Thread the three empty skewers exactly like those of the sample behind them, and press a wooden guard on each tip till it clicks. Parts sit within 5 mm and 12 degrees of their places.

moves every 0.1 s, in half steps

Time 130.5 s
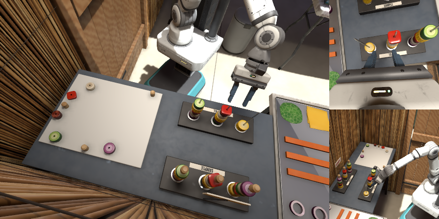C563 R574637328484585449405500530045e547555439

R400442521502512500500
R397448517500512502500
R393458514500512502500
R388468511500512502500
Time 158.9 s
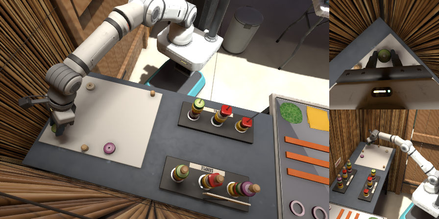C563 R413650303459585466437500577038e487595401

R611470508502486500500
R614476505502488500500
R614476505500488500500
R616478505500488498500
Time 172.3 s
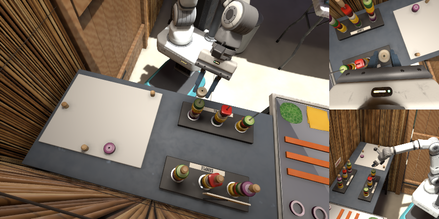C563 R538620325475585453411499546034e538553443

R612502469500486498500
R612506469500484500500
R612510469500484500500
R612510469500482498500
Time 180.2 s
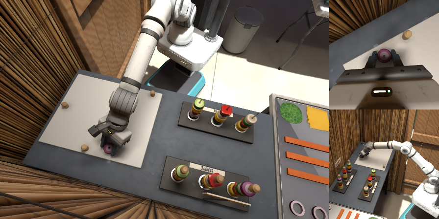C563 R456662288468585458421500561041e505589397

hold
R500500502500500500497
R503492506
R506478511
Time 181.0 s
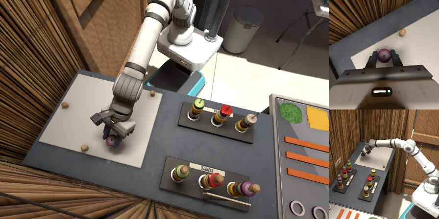C563 R461651293468585458420500561040e509579404

R599460520500490500500
R608468516500490500500
R612470516500490500500
R614472515502490500500
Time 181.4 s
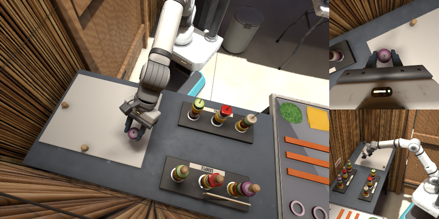C563 R482644297470584455417500555040e519570411

R612474516502488498500
R612472514500488498500
R612472516500490500500
R612472516500490500500
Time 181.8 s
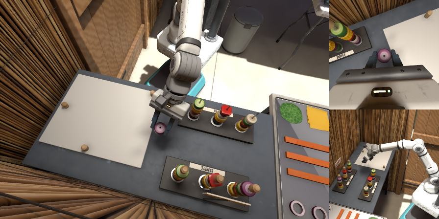C563 R505638300474585453413500549040e528565417

R612474514500490500500
R612474514500490498500
R612474514502490500500
R612472516502488500500
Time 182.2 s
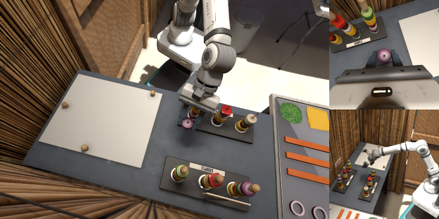C563 R525634303477585452410500543040e536562422

R612472514500488500500
R612472514500490498500
R612472516500490498500
R612472516500490500500
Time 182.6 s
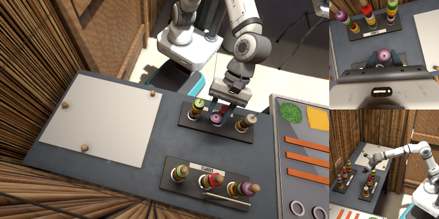C563 R550627306481585451407500536040e543561425

R612472516500488500500
R612474514500488500500
R608480514500488498500
R604490515500490498500
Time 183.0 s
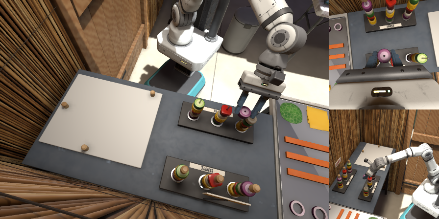C563 R573622310485585449404500528040e550561426

R585502512500492500500
R561510510
R533510505500496500500
R512502502500498498500
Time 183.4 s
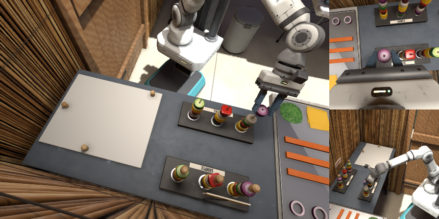C563 R586623312487585449403499524040e555563426

hold
R498500500
hold
hold
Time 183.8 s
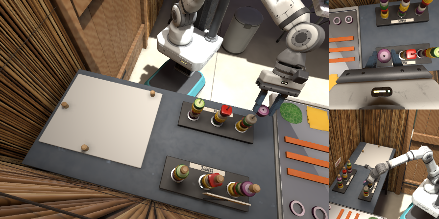C563 R586623312487585448403500524040e554563426

hold
R500504500
R500510502
R500516502
R500520500
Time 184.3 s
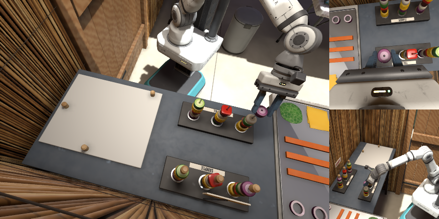C563 R586626312487585448403500524040e555563426

R500528500
R500536500
R500540500
R500540500
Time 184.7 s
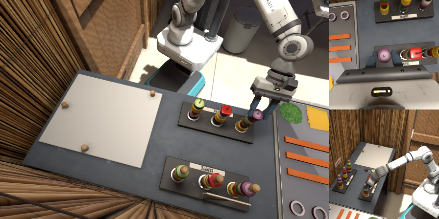C563 R586632312487585448403500524040e555563425

R500532500
R500522500500500500512
hold
hold
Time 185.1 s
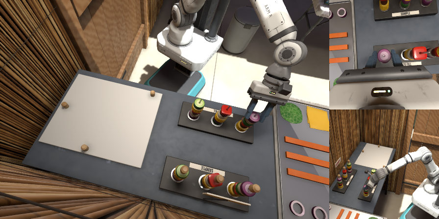C563 R586637312487585448403500524045e555564424

hold
hold
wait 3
R504488512
R507476527
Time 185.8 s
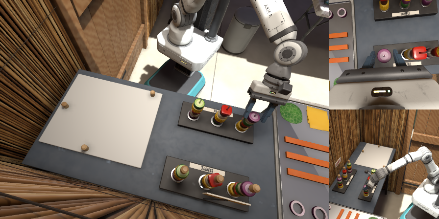C563 R587636312487585449403500524052e555564425

R510458547
R509452555500500500481
R495460554500502500500
R471480543500506500500
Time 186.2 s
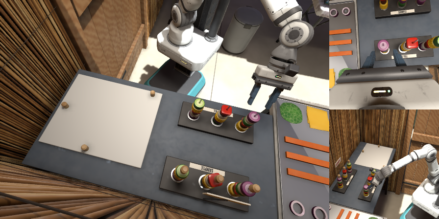C563 R588628323487585448403500524052e553559434

R437504535502512500500
R414520531502516500500
R397528529500520500500
R392532530500520502500
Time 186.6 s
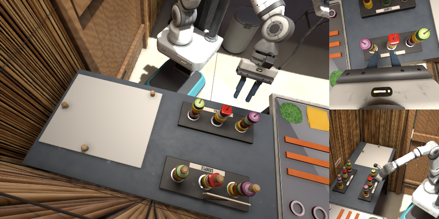C563 R572631329482585450406500534033e547555440

R392532530500520502500
R392532532500520500500
R392532532500520500500
R392532532500520500500
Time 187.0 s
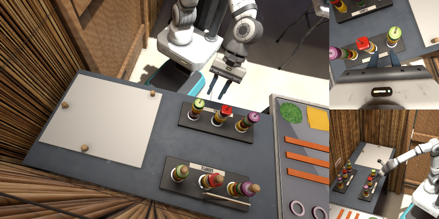C563 R550637335476585453412500547033e540552446

R392530530500520502500
R392530532502520502500
R392530532502520500500
R392532532500520500500
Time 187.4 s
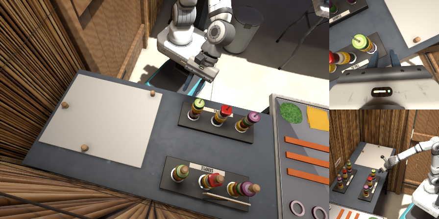C563 R528644342469585457419500558033e536551449

R392532532500520500500
R394532532500520502500
R397528529500518502500
R409526527500516502500
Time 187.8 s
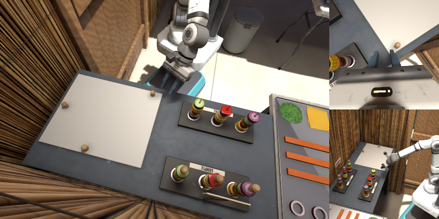C563 R506650348464585462427500569033e532551450

R431520522500514500500
R454514514500510500500
R477506506
hold
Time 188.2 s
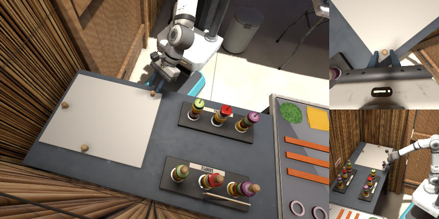C563 R496653351461585464432500574033e529552449

hold
hold
hold
R495510497
R490520491
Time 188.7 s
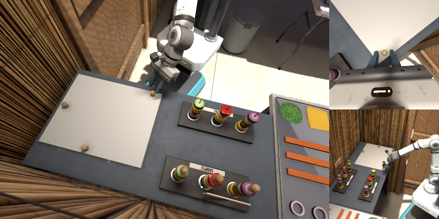C563 R495654350461585464432500574033e529552448

R488534490
R490536491
R495532497
R498522498
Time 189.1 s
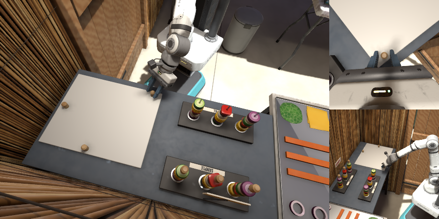C563 R493661349461585464433500574033e528553443

R500512500
hold
hold
R500498500500500500467
hold
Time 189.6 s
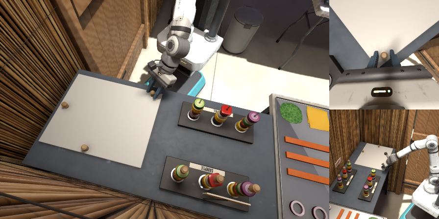C563 R493662349461585464432500574033e528554442

hold
hold
hold
hold
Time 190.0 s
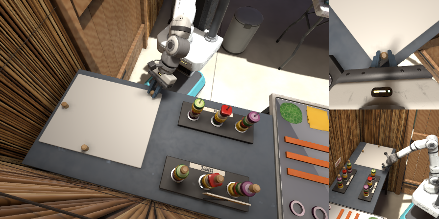C563 R493662349461585464432500574020e528554442

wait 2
R500484500
R502466500
R512442498
R525432494
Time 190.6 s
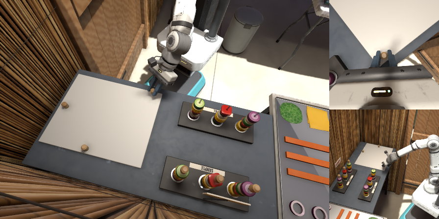C563 R494656349461585464433500574020e529552445

R550434485500492500500
R576446479500484500500
R593456474500482500500
R601460473500482500500
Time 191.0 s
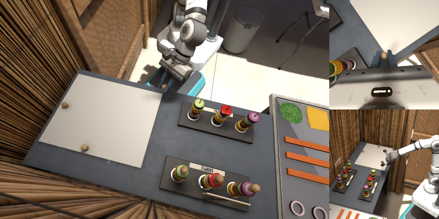C563 R508644345464585461427500568020e532551450

R603462471500482500500
R603462473500482500500
R603462473500482500500
R603462471500482498500
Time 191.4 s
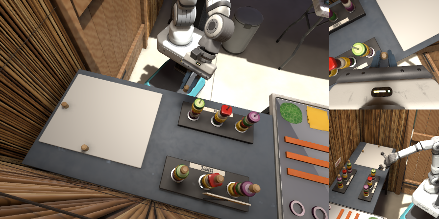C563 R529636340468585457419499558020e536551450

R603462471500482498500
R603464471500482498500
R603462473500482500500
R603462471500482500500
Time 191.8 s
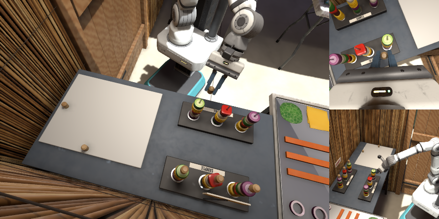C563 R550629334474585454412500548020e540552447

R602466467500478500500
R603472460500474498500
R599478451500478498500
R594486442500484498500
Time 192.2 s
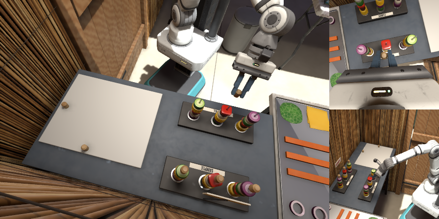C563 R570622326482585450406500534020e546555440

R582498435500486500500
R569504438498486500500
R549506451498490500500
R531504466498494498500
